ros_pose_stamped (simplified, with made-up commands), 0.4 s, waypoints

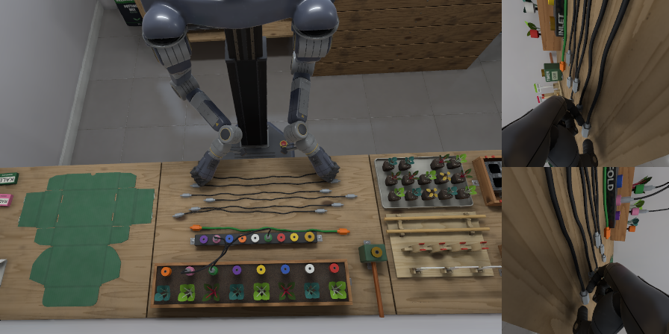R 328 -215 8, -14 -72 -68, 99 -13 -6, 13, tips 17 27 107, 17 66 107, 7 43 74, -10 40 66, -21 39 60. L 330 325 8, -13 72 -68, -99 -12 6, 13, tips 17 -27 106, 17 -66 107, 6 -44 74, -10 -40 66, -21 -39 60. Base. Camera 760 55 1143, -37 -4 -93, 2 100 -5
right_pose: {position: {x: 0.3283, y: -0.2147, z: 0.0075}, orientation: {x: 0.679, y: 0.615, z: -0.319, w: 0.242}}
right_gripper: {position: 0.0127}
right_thumb: {thumb_x: 0.0174, thumb_y: 0.0271, thumb_z: 0.1066}
right_index: {index_x: 0.0174, index_y: 0.0663, index_z: 0.1073}
right_middle: {middle_x: 0.0065, middle_y: 0.0432, middle_z: 0.0744}
right_ring: {ring_x: -0.0096, ring_y: 0.0400, ring_z: 0.0661}
right_little: {little_x: -0.0210, little_y: 0.0390, little_z: 0.0596}
left_pose: {position: {x: 0.3298, y: 0.3251, z: 0.0078}, orientation: {x: -0.678, y: 0.618, z: 0.316, w: 0.244}}
left_gripper: {position: 0.0130}
left_thumb: {thumb_x: 0.0174, thumb_y: -0.0269, thumb_z: 0.1062}
left_index: {index_x: 0.0174, index_y: -0.0662, index_z: 0.1073}
left_middle: {middle_x: 0.0063, middle_y: -0.0436, middle_z: 0.0744}
left_ring: {ring_x: -0.0099, ring_y: -0.0399, ring_z: 0.0661}
left_little: {little_x: -0.0210, little_y: -0.0386, little_z: 0.0598}
base: {forward: 0.0000, left: 0.0000, turn_left: 0.000}

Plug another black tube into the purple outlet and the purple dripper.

right_pose: {position: {x: 0.3283, y: -0.2147, z: -0.0005}, orientation: {x: 0.677, y: 0.617, z: -0.322, w: 0.239}}
right_gripper: {position: 0.0134}
right_thumb: {thumb_x: 0.0175, thumb_y: 0.0270, thumb_z: 0.1066}
right_index: {index_x: 0.0175, index_y: 0.0663, index_z: 0.1080}
right_middle: {middle_x: 0.0065, middle_y: 0.0433, middle_z: 0.0745}
right_ring: {ring_x: -0.0097, ring_y: 0.0399, ring_z: 0.0660}
right_little: {little_x: -0.0216, little_y: 0.0391, little_z: 0.0592}
left_pose: {position: {x: 0.3298, y: 0.3251, z: -0.0002}, orientation: {x: -0.676, y: 0.619, z: 0.318, w: 0.242}}
left_gripper: {position: 0.0135}
left_thumb: {thumb_x: 0.0174, thumb_y: -0.0268, thumb_z: 0.1063}
left_index: {index_x: 0.0168, index_y: -0.0677, index_z: 0.1082}
left_middle: {middle_x: 0.0063, middle_y: -0.0437, middle_z: 0.0746}
left_ring: {ring_x: -0.0100, ring_y: -0.0399, ring_z: 0.0660}
left_little: {little_x: -0.0208, little_y: -0.0386, little_z: 0.0599}
base: {forward: 0.0000, left: 0.0000, turn_left: -0.001}
